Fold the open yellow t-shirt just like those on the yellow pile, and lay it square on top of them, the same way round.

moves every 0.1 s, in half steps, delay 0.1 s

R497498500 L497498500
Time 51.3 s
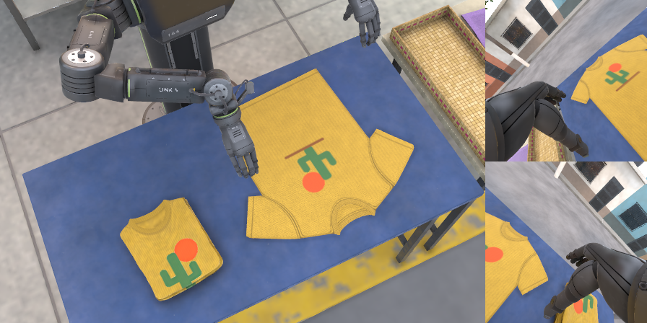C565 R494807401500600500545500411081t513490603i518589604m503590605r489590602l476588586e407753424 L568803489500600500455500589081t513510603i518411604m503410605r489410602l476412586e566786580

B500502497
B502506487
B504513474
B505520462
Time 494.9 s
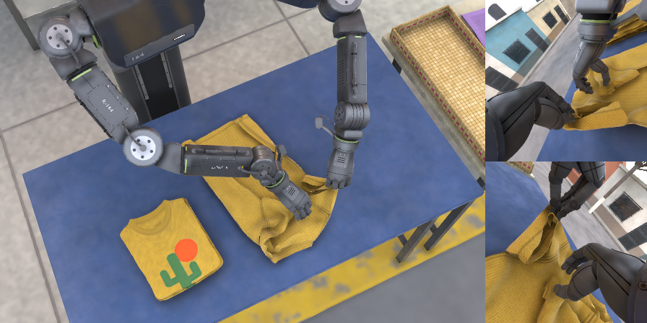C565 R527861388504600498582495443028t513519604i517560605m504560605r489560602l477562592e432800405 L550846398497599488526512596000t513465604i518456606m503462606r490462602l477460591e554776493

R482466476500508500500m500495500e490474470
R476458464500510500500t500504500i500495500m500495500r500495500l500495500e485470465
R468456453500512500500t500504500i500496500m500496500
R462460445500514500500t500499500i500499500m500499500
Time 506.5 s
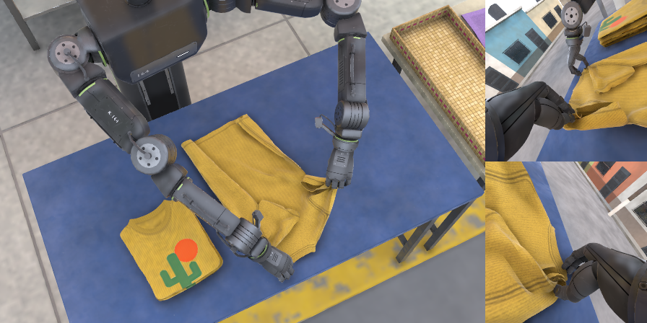C565 R513870350493600504591508460030t513518604i517561605m503561605r489560602l477562592e439803401 L550846398497599488526512596000t513465604i519457606m503462606r490462602l477460591e556785496

Rt501511498i500495499m500498499r500497500l500497500
Rt500504500i500496500m500498500l500498500
Rt500499501i500498500r500498500l500498500
Rt499496501r500498500l500498500
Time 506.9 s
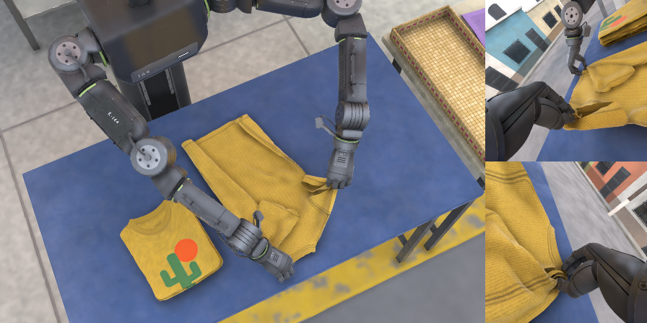C565 R513870350494600504591507460018t514529603i518559605m503558604r489556602l477558592e438803400 L550846398497599488526512596000t513465604i519457606m503462606r490462602l477460591e556785496

Rr500497500l500497500
hold
Rt500498500
hold
Rt500498501
Ri500499500
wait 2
R491500503497500497500e470510479
R491498503494500491500t500499500e449518466
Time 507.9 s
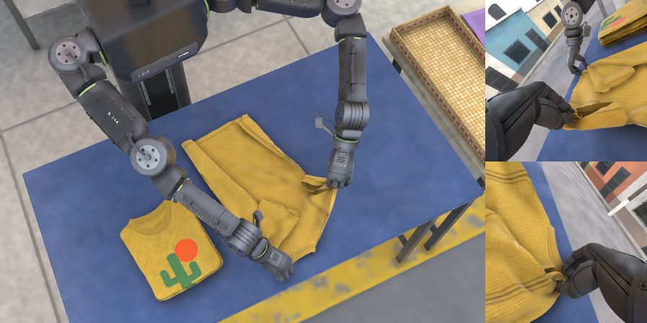C565 R513870350494600504591507460023t513523604i518560605m503558605r489553602l477555592e438803400 L550846398497599488526512596000t513465604i519457606m503462606r490462602l477460591e556785496

R489498503494500489500
R490496504496500484500
R490496504496500484500
R490496501494500486500
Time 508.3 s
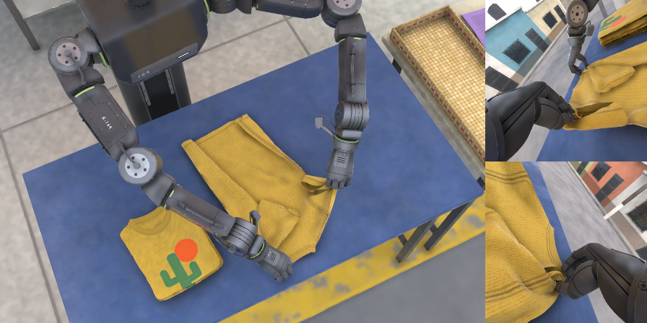C565 R513870349499600501592501460023t513523604i518559605m503558605r489553602l477555592e429806394 L550846398497599488526512596000t513465604i519457606m503462606r490462602l477460591e556785497

R486496491496500490500
R483496483t500495500i500501500m500503500r500508500l500508500
R485498484t499494500i500502500
Rt499494500
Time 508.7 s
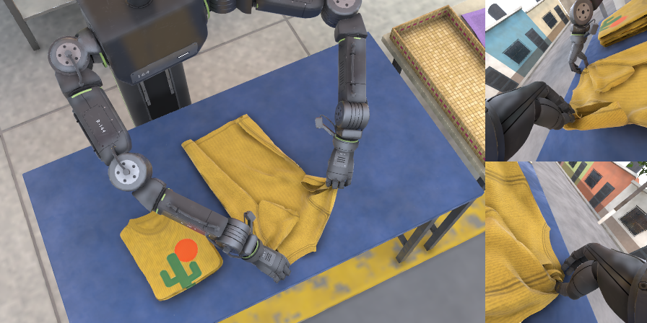C565 R511870348505600498592494460024t513522604i518559605m503558605r489554602l477556592e424808392 L550846398497599488526512596000t513465604i519457606m503462606r490462602l477460591e556785497

Rt499496500
Rt500497500
hold
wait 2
Rt499500501m500500501
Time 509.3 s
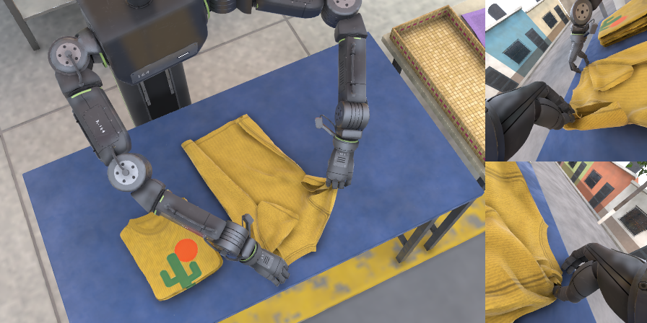C565 R510870347506600498591494460032t513516605i518561605m503561605r489561602l477562592e424808392 L550846398497599488526512596000t513465604i519457606m503462606r490462602l477460591e556785497

hold
R496498504t499501500
hold
Rt500501500
hold
Rt500501500
hold
R496492501
R496484501499500499500
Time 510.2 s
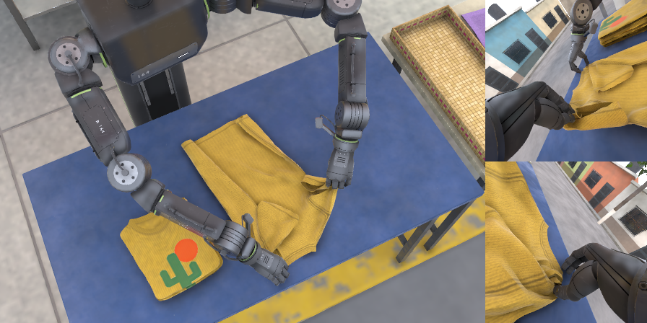C565 R510870347506600498591494460031t512518605i518561605m503561606r489561602l477562592e423808392 L550846398497599488526512596000t513465604i519457606m503462606r490462602l477460591e556785497

R496470501
R494456503499500496500
R491444503499498496500
R483434500499496496500
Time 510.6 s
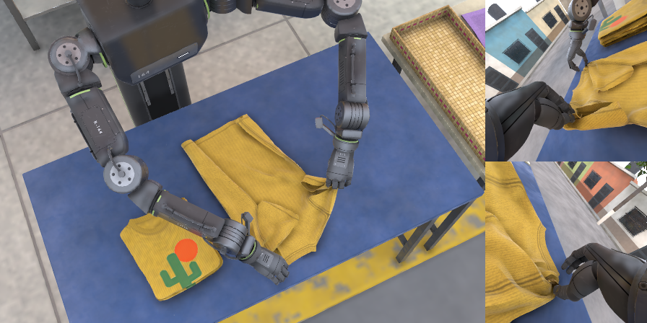C565 R510866347506600498591493460030t512518605i518561605m503561606r489561602l477562592e421807390 L550846398497599488526512596000t513465604i519457606m503462606r490462602l477460591e556785497

R470430501499494496500
R455428503499494493500e431476464
R439432504499492493500
R429438505499492493500
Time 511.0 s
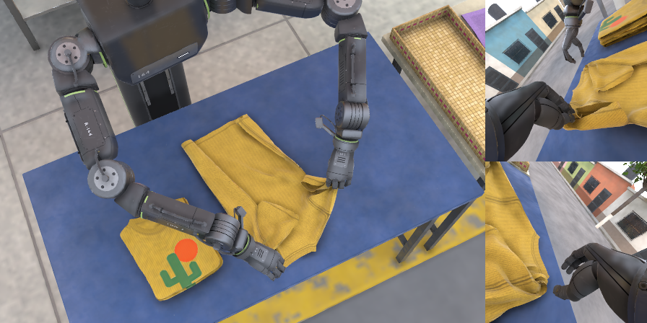C565 R507855347509600496592490463030t512518605i518561605m503561606r489561602l477562592e412804385 L550846398497599488526512596000t513465604i519457606m503462606r490462602l477460591e556785497

R426446505499492496500
R428454507500492497500
R428458509500492497500
R426462511500492497500
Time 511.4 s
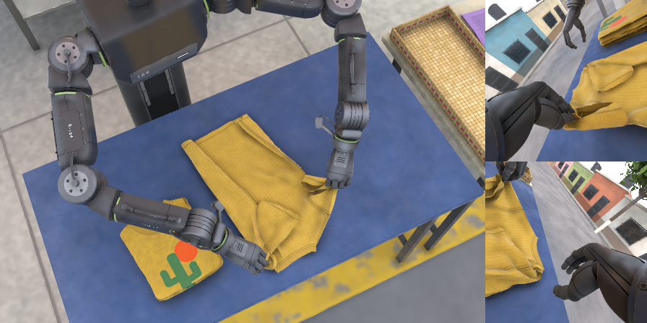C565 R495845347513599495593487467030t512518605i518561605m503561606r489561602l477562592e397801380 L550846398497599488526512596000t513465604i519457606m503462606r490462602l477460591e556785497

R422466512500492497500
R419470512500492497500
R421476514500492497500
R428482512500492497500
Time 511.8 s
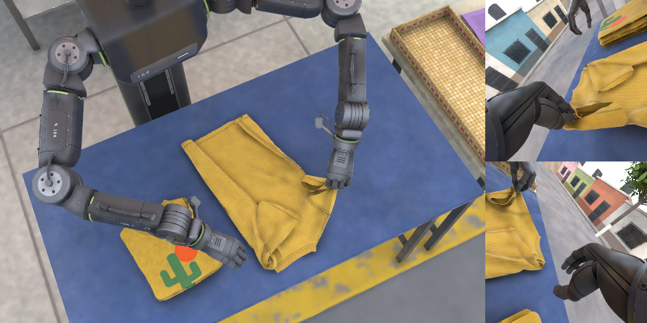C565 R483839349515599495594485471030t512518605i518561605m503561606r489561602l477562592e383799380 L550846398497599488526512596000t513465604i519457606m503462606r490462602l477460591e556785497

R439488512
R453492510501496499500
R469494508
R483498506
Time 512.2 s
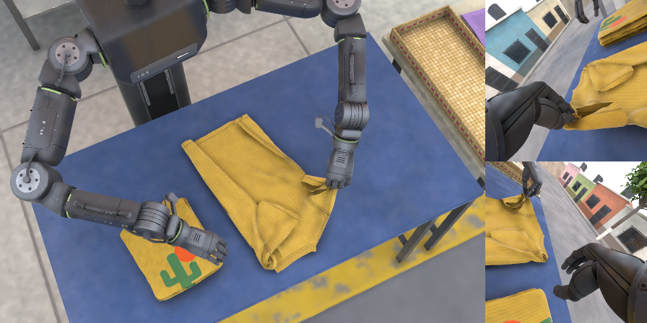C565 R472837351516599496595483474030t512518605i518561605m503561606r489561602l477562592e371798381 L550846398497599488526512596000t513465604i519457606m503462606r490462602l477460591e556785497

hold
hold
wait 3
R500500500
hold
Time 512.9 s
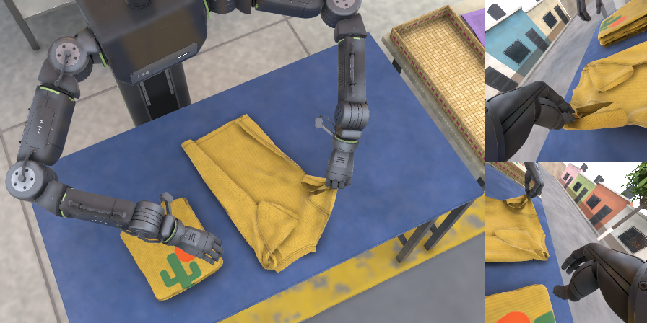C565 R470837352516599496595483475030t512518605i518561605m503561606r489561602l477562592e369798381 L550846398497599488526512596000t513465604i519457606m503462606r490462602l477460591e556785497

hold
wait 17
L493492499
L486486494
L477478489
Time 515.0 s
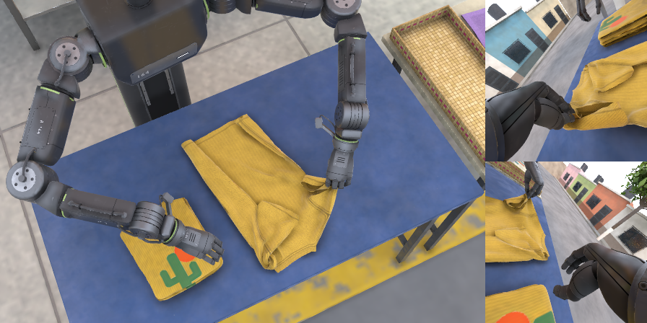C565 R470837351516599496595483475030t512518605i518561605m503561606r489561602l477562592e370798381 L550846398497599488526512596000t513465604i519456606m503462606r490462602l477460591e556785497

L470472484
L462464479499500501500
L455462474
L449464471
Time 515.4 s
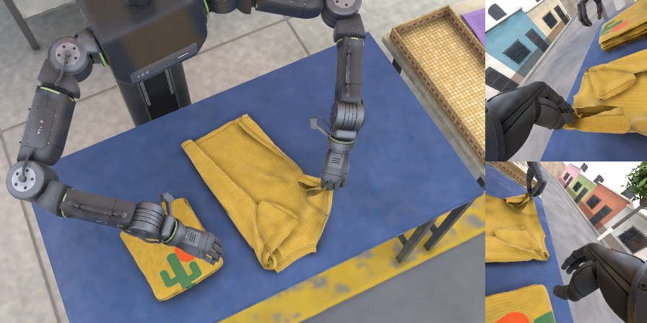C565 R470837351516599496595483475030t512518605i518561605m503561606r489561602l477562592e370798381 L545842395497599488525512596000t513465604i519456606m503462606r490462602l477460591e556784495

L446470471
L444478471497500500500e495482466
Re503494497 L444486471e490486462
L442494470499498501500
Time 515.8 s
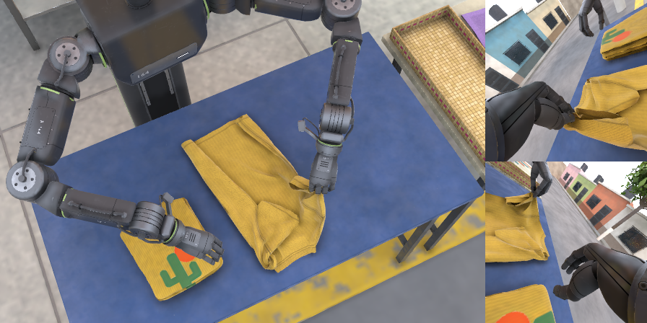C565 R470837351516599496595483475030t512518605i518561605m503561606r489561602l477562592e370798381 L537837390496599488525513596000t513465604i519457606m503462606r490462602l477460591e555781490

L439500470500498500500
L439504470500496500500
L438508468501496499500
L437512470501494499500
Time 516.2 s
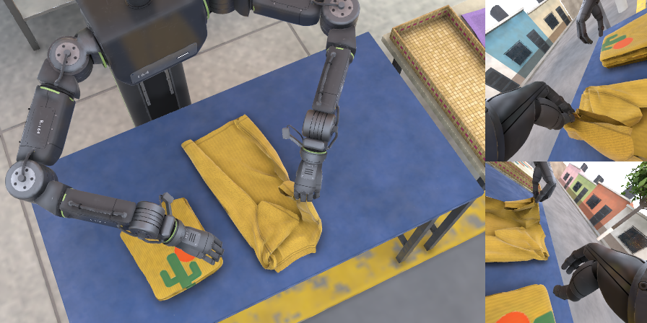C565 R470837351516599496595483475030t512518605i518561605m503561606r489561602l477562592e370797381 L527836385497599487524513596000t513465604i519457606m503462606r490462602l477460591e554780483

L438514471
L442516473501494501500
L444520474501492501500
L446528477503490500500e476514453
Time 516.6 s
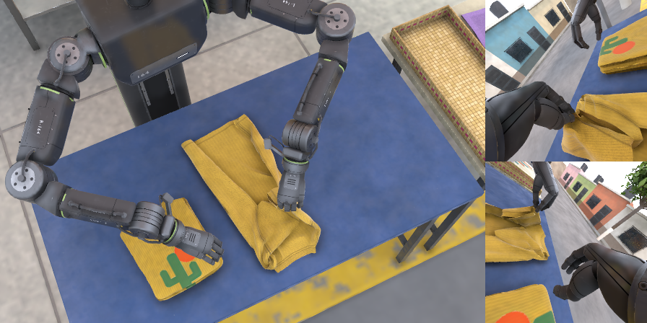C565 R470837351516599496595483475030t512518605i518561605m503561606r489561602l477562592e370797381 L517839379497599488521512597000t513465604i519456606m503462606r490462602l477460591e550781475

L448536481501490499500
L451542484503488500500
L452546486503488500500
L456550484504486499500
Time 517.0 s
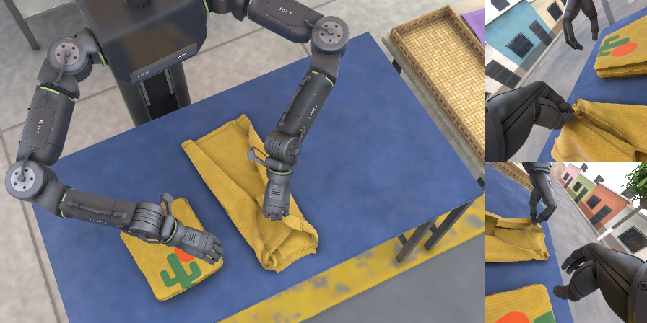C565 R470837351516599496595483475030t512518605i518561605m503561606r489561602l477562592e370797381 L508845376498599490516510598000t513465604i519456606m503462606r490462602l477460591e547785468

L461552486504486499500
L469548486504484499500
L476542490506484500500
L484534493504486499500
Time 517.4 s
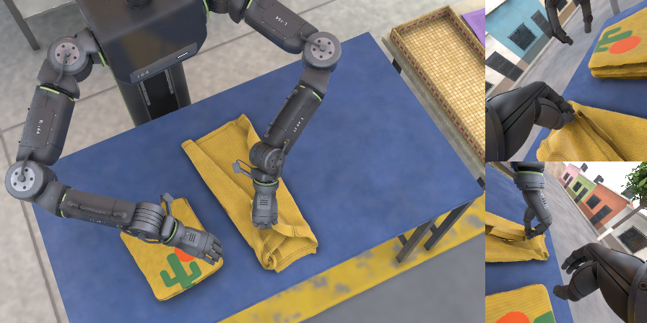C565 R470837351516599496595483475030t512518605i518561605m503561606r489561602l477562592e370797381 L501854373499600493507507599000t513465604i519456606m503462606r490462602l477460591e541791462

L487524496503490500500
L493514499
L497506500500496500500
hold
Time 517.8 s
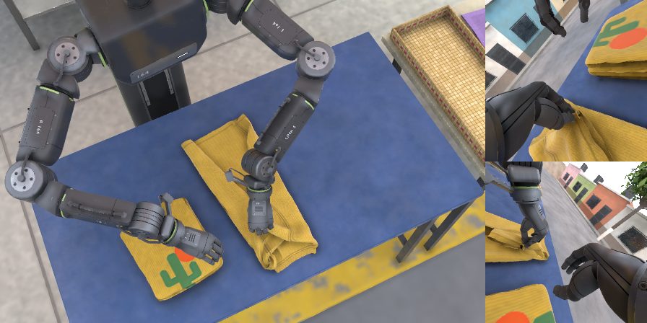C565 R470837351516599496595483475030t512518605i518561605m503561606r489561602l477562592e370797381 L499859371500600495501505600000t513465604i519456606m503462606r490462602l477460591e538795459

hold
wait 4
L501498504
hold
hold
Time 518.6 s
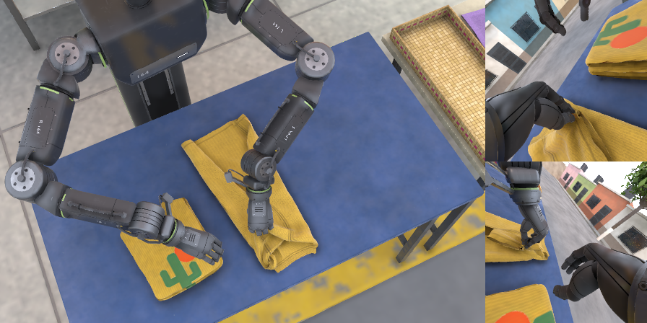C565 R470837351516599496595483475030t512518605i518561605m503561606r489561602l477562592e370797381 L499859371500600495500505600000t513465604i519456606m503462606r490462602l477460591e538795459

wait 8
L497504500
L496508499500498500500
L493514496500494500500
L492520494500492500500e485510484
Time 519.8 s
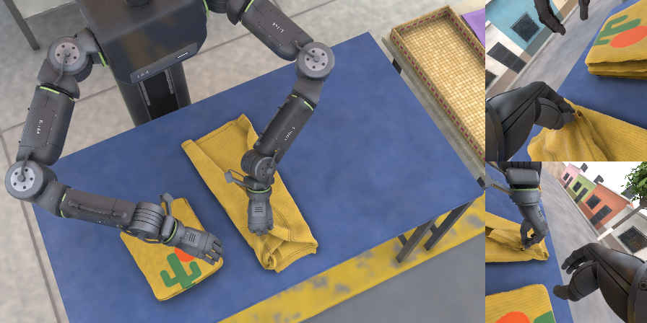C565 R470837351516599496595483475030t512518605i518561605m503561606r489561602l477562592e370797381 L499860371500600495500505600000t513465604i519456606m503462606r490462602l477460591e538796458

L490524493500490500500
L490524493500490500500
L492520494500492500500
L493514496500494500500
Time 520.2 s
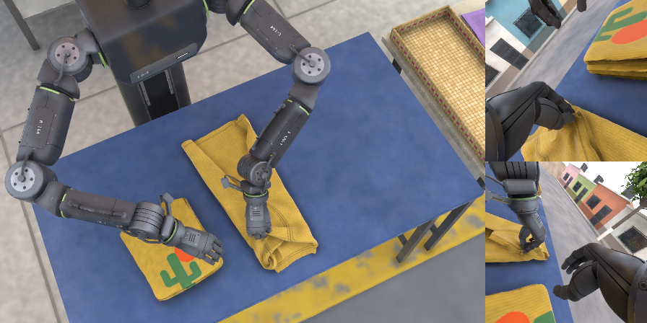C565 R470837351516599496595483475030t512518605i518561605m503561606r489561602l477562592e370797381 L497863370500600495494505600000t513465604i519456606m503462606r490462602l477460591e535798456

L496508499499496499500
hold
hold
hold
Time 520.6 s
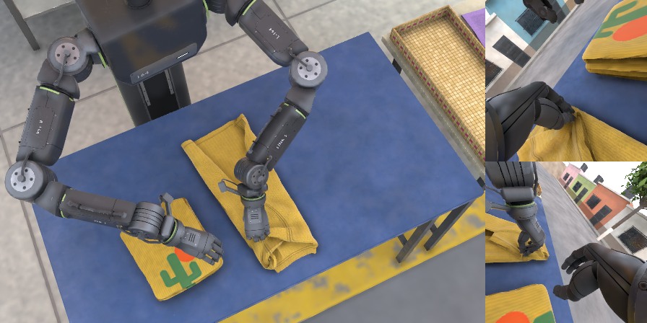C565 R470837351516599496595483475030t512518605i518561605m503561606r489561602l477562592e370797381 L496866369500600495491505600000t513465604i519456606m503462605r490462602l477460591e534799455

hold
Lt506461473m502512492
Lt504468480i497520489m501506494r499496501l499496501
Lt501490495i499503498m500492499r499490501l498487501
Lt499512500i499486500m500480501r500482501l499481501
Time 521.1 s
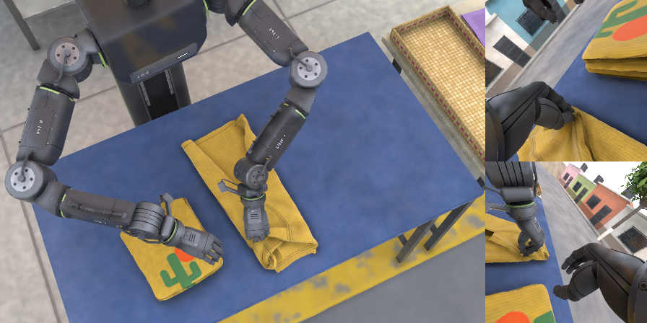C565 R470837351516599496595483475030t512518605i518561605m503561606r489561602l477562592e370797381 L496866369501600495491505600000t514464604i519456606m504461605r489460602l476458592e534799455

Lt499518501i499486499m499484500r500483500l501483500
Lt499521501i499485498m499483499r501488499
Lt500511500i499492499m500493499l501495499
Lt500503500i500498500m500497500
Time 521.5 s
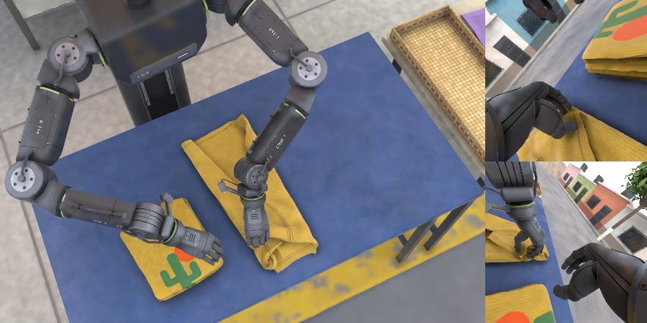C565 R470837351516599496595483475030t512518605i518561605m503561606r489561602l477562592e370797381 L496866369501600495491505599028t513481604i518440605m503441605r489442602l476440592e534799455

Lr500499500
Lt500495500i500499500m500499500r500502500l500503500
Lt500491499i500501500m500501500r500503500
Lt501487497i500504499m500502499
Lt501490498m500502500
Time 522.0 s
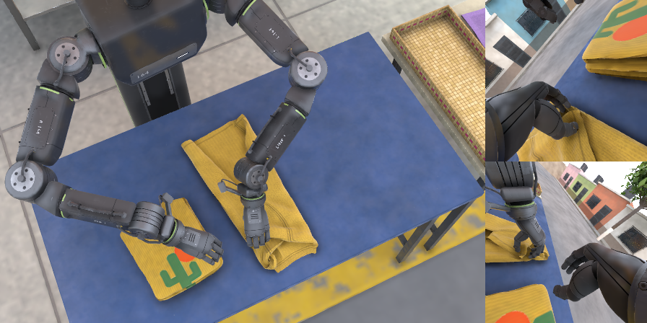C565 R470837351516599496595483475030t512518605i518561605m503561606r489561602l477562592e370797381 L496866369501600495491505599027t513478604i518439605m503439605r490442602l476440592e534799455

L500492500t500496500i500502500r500502500l500502500
L500484500t500502501
L500478500m500501500r500502500l500502500
L500476500t499510502i500499501m500500501r500497500l500497500
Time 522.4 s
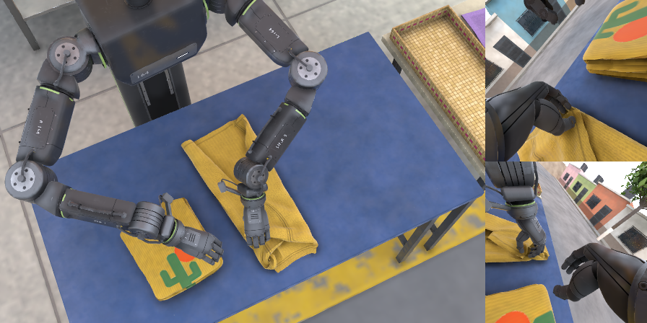C565 R470837351516599496595483475030t512518605i518561605m503561606r489561602l477562592e370797381 L496865369501600495491505599016t513470603i518443605m503441605r490444602l476443592e534799455

L500476500t499510501i500498500m500499500r500495500l500495500
L500476500i500498500
L500482500m500499500
hold
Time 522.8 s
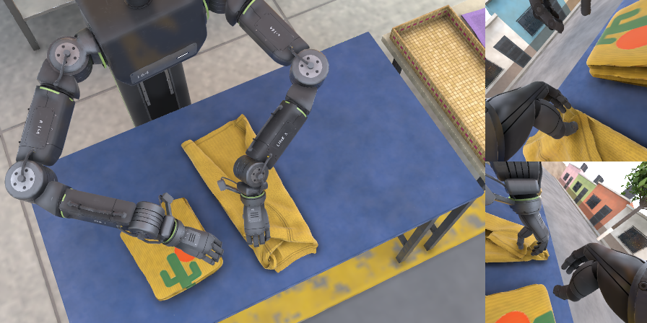C565 R470837351516599496595483475030t512518605i518561605m503561606r489561602l477562592e370797381 L496861368501600495491505599027t512480604i518441605m503441605r490441602l476439592e534797455

L500496503
hold
hold
L504492504
L511486506500502500500
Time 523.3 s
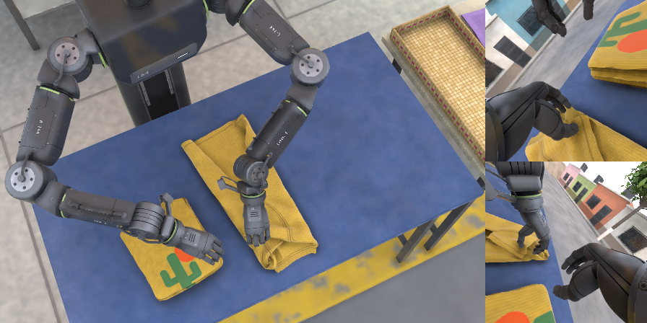C565 R470837351516599496595483475030t512518605i518561605m503561606r489561602l477562592e370797381 L496860368501600495491505599029t512481604i518440605m503440605r490440602l476438592e535796455

L520476509
L528468512500504500500
R507500504 L537462512500504500500
R516504507501502501500 L544460513500506500500e527468524
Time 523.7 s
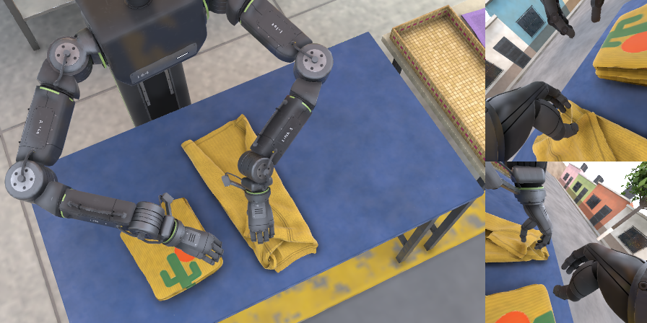C565 R470837351516599496595483475030t512518605i518561605m503561606r489561602l477562592e370797381 L500856369500600495493505600029t512481604i518440605m503440605r490440602l476438592e537794457

R527510510501506504500 L551468515500506500500e525468523
R535514510501508504500 L554476515500506500500e524472524
R548518514501512507500 L556486515501506501500e522484528
R555520516501514507500 L558490513501506501500e518492524
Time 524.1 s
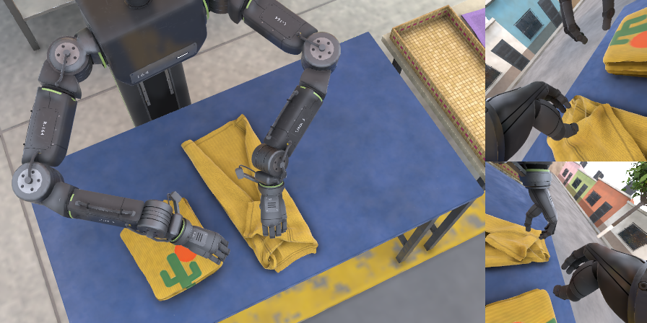C565 R475839352514599497595486472030t512518605i518561605m503561606r489561602l477562592e373798381 L508851371500600495496505600029t512481604i518440605m503440605r490440602l476438592e542789461

R561522519503516509500 L562494512501506501500e517492523
R562524520503516509500 L564496510500506500500e515488521
R562524520503516509500 L565496509500506500500e513492518
R561524519503514509500 L565496509
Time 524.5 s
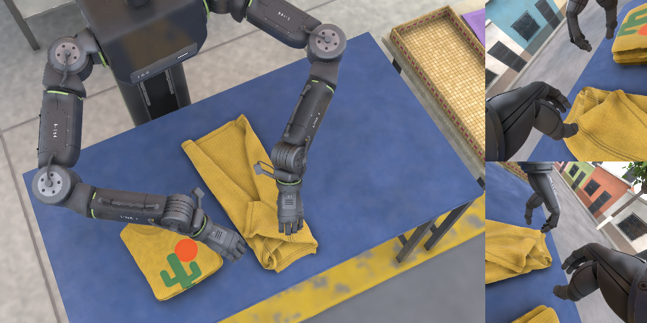C565 R485843355509600498592491463030t512518605i518561605m503561606r489561602l477562592e384799380 L519850373500600496500504600029t512481604i518440605m503440605r490440602l476438592e545787466

R555522516501514507500 L561498508501504499500
R548518514501512507500 L554498506501504499500
R537514512 L541498505
R525508509500506503500 L530498504500502500500
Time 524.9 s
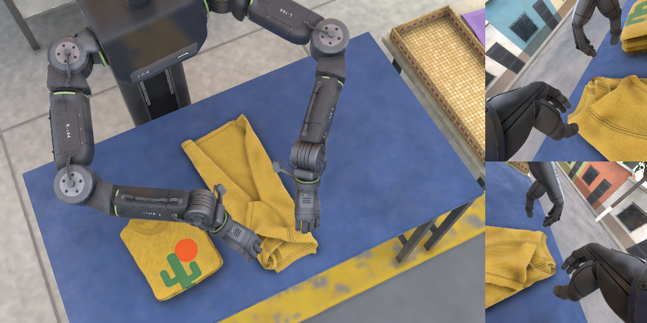C565 R494847357504600499590496456030t512518605i518561605m503561606r489561602l477562592e396801380 L529850374500600496503504600029t512481604i518440605m503440605r490440602l476438592e547787469

R514504506 L517498503
hold
hold
hold
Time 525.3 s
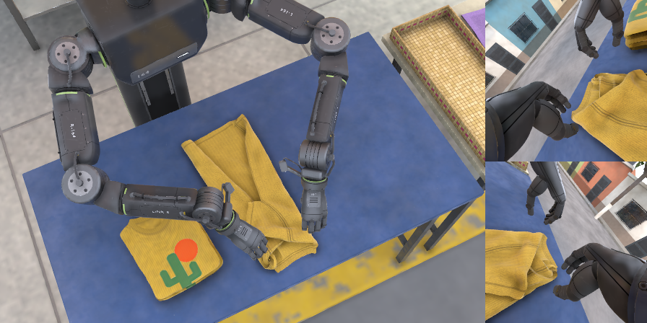C565 R497848358503600499589497454030t512518605i518561605m503561606r489561602l477562592e400802381 L532850374500600496503504600029t512481604i518440605m503440605r490440602l476438592e547787470

hold
hold
L496498501
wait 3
R503504503 L494502500
R507508504501502501500 L492508497
R514514506501504501500 L487514496501498499500
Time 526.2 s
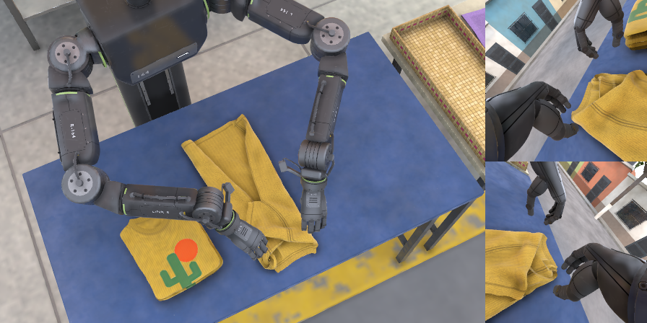C565 R497848358503600499589497454030t512518605i518561605m503561606r489561602l477562592e400802381 L532850374500600496503504600029t512481604i518440605m503440605r490440602l476438592e547787470

R521518507 L484520493503496500500
R525526509500506500500 L482526490503494500500
R527530510500506500500 L482530490501492501500
R525536509500506500500 L482534493500492500500
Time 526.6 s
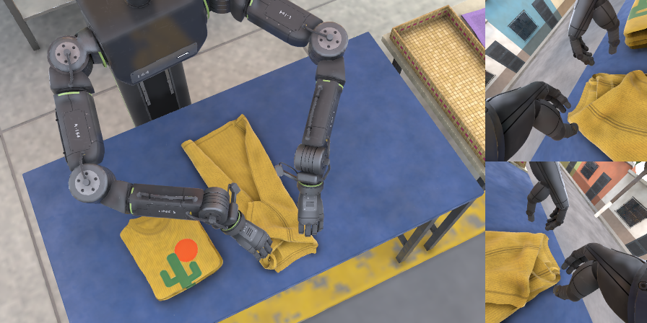C565 R500851359502600500588498452030t512518605i518561605m503561606r489561602l477562592e404803382 L530853372500600498501502600029t512481604i518440605m503440605r490440602l476438592e546788467

R523536509501506501500 L486536494501492499500
R516538507500506503500 L489538497e485516482
R508540506 L492540497
R504544504 L494540500
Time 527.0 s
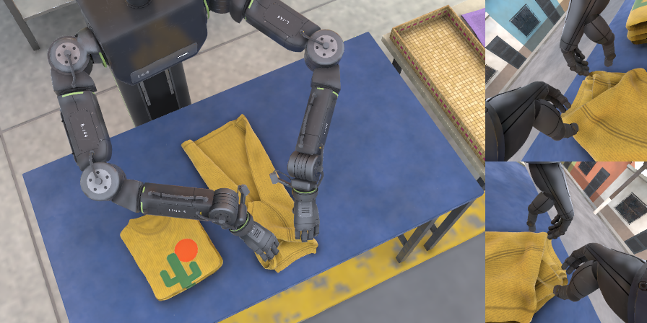C565 R505858360501600500586499449030t512518605i518561605m503561606r489561602l477562592e410806385 L528859371500600499497501600029t512481604i518440605m503440605r490440602l476438592e543792464

R503544503 L494538500
R501540504 L496536501
R500536503 L497532503
R500528503 L499524501
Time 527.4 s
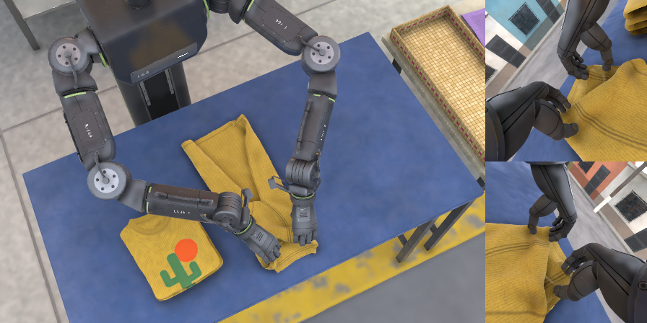C565 R506866360501600500585500448030t512518605i518561605m503561606r489561602l477562592e412809387 L527866371500600499497501600029t512481604i518440605m503440605r490440602l476438592e541795463

R500520503 L499518501
R499512504
hold
R499502501t501500500
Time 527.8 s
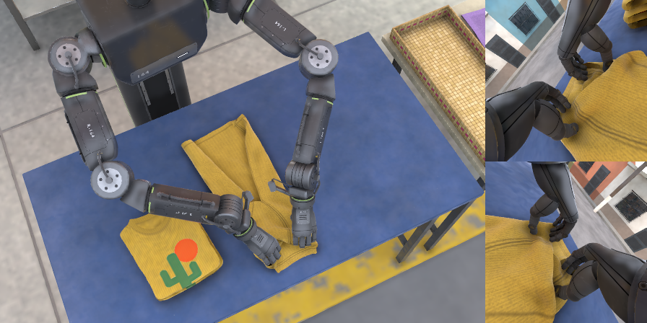C565 R506869361501600500585499448030t512518605i518561605m503560605r489561602l477562592e413811388 L527870370500600499497501600029t512481604i518440605m503440605r490440602l476438592e540797462

Rt501500500 L499502501
Lt500500501
Rr501501500
R497502500t501501500i500500501m500501500 L500500503
R497502497501502499500t502501500 L504502504500498500500t501500500
R496502493 L508502506
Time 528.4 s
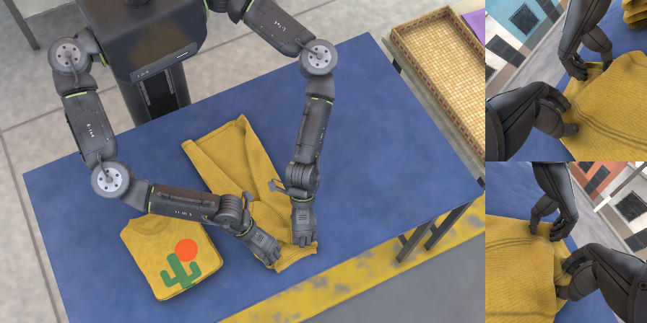C565 R506870361501600500585499448030t512518604i518561606m503560605r490561602l477562592e413811389 L527870371500600499497501600028t512481605i518440605m503440605r490440602l476438592e540797462

R496502493500502500500i500499500m500501500r499500500 L511502506
R494502491500502500500 L513502507500498500500t499501500m500499500
R496502490 L513502507
R496502490500502500500t500501500 L514502509500498500500t498502500
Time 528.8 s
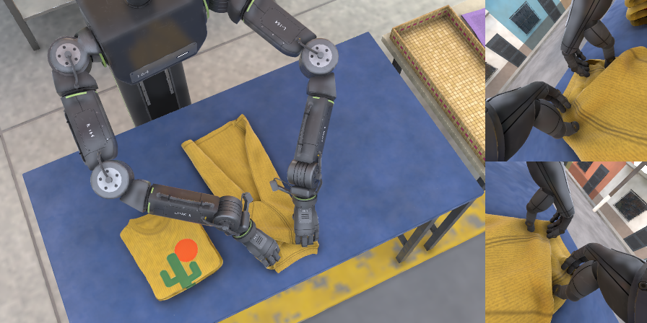C565 R505870359501600500585499447030t514518605i518560606m503560605r489561602l477562592e413811389 L529870371500600499496501600027t514480604i518440605m504440605r490440602l476438592e541797463

R496502490t499501500 L514502509500498500500
R494502491500502500500i500501500 L514502509t497503500
R494500491500504500500 L514502509500498500500
R493500490t499500500 L513502507500496500500m499501500
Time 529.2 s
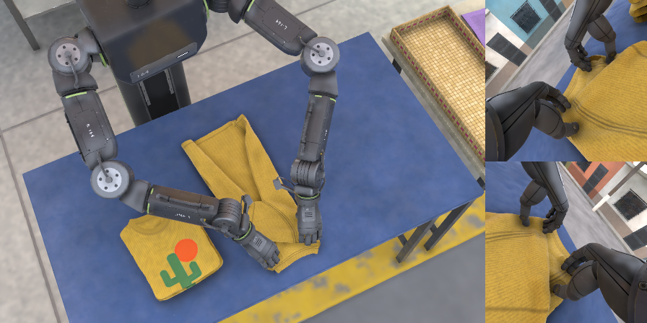C565 R505870358502600500584499446029t513519605i518559606m503561605r489561602l477562592e413811389 L531870372500600499495501600028t514481604i518440605m504440605r490440602l476438592e542797464

R494500489t499500500m500501501 L513502507
L510502507t497502501i500500501
Ri499502499
hold
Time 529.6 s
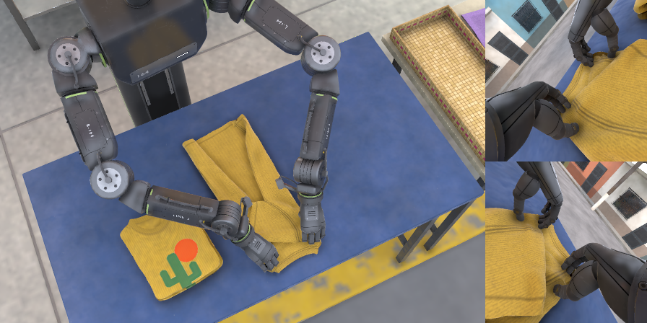C565 R504870356502600500584499445029t513519605i518560606m504561605r489561602l477562592e413811388 L533870373500600498493502600029t513481605i518440606m503440605r490440602l476438592e542797465

Lt497502500m501500500
Rt500499500
hold
Ri500500501
R497500500i501499501 L501502504
Li500501499
Lm500500501
hold
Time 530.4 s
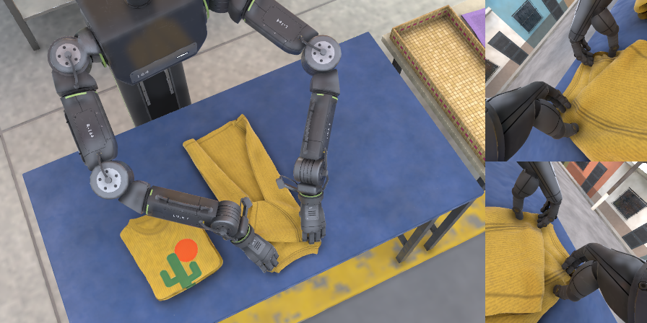C565 R504870356502600500584499445031t513518604i518561605m504561605r489561602l477562592e413811388 L533870373500600498493502600029t512481605i518441605m504440605r490440602l476438592e542797465

Lt498501499
Ri500499500
Rm499500500
hold
R499500501500502500500 Lm499500499
R496500499500504500500
R493500496
